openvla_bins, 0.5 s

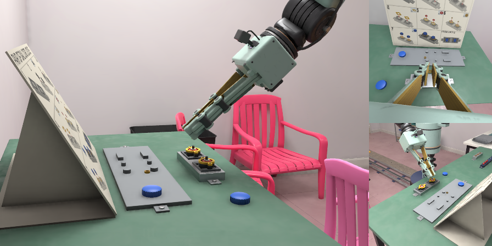R 23 8 912, -72 70 3, -16 -20 97, 10. Camera 293, 2 -98 -21

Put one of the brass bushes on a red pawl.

128 127 166 128 181 139 11
